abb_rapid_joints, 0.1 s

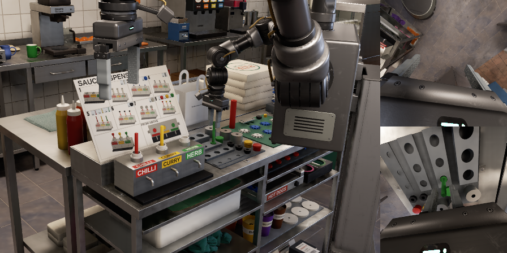R joints 94 65 -122 97 -61 -2 -120, 442 -507 101, 0 0 -100, 87 -49 0, 29. L joints -6 142 9 103 -74 50 117, 387 501 523, 0 0 -100, 0 100 0, 110. Torso joints 923. Base. Camera 23 1252 746, 27 -90 -34, -95 -30 3
T_ROB_R: MoveAbsJ [94.0,65.0,-122.4,97.2,-61.0,-1.8,-119.5], vmax, fine, tool0;
T_ROB_R: g_MoveTo 28.5;
T_ROB_L: MoveAbsJ [-5.6,141.8,9.0,102.9,-74.3,49.7,117.3], vmax, fine, tool0;
T_ROB_L: g_MoveTo 110.0;
Set_torso [923.5];
Set_base [0.0,0.0,0.0];

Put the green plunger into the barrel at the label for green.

T_ROB_R: MoveAbsJ [94.0,65.0,-122.4,97.2,-60.9,-1.7,-119.5], vmax, fine, tool0;
T_ROB_R: g_MoveTo 7.5;
